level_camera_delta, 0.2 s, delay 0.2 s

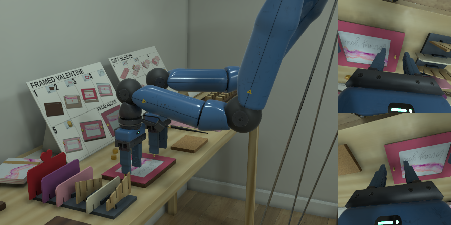R -36 518 1370, -1 100 0, -43 -1 -90, 48. L -110 518 1214, 0 100 0, -44 0 -90, 48. Base. Camera 1371, 0 28 96, 100 0 0

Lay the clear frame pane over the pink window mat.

R499474508500500500497 L495475508500500500510 B500500500
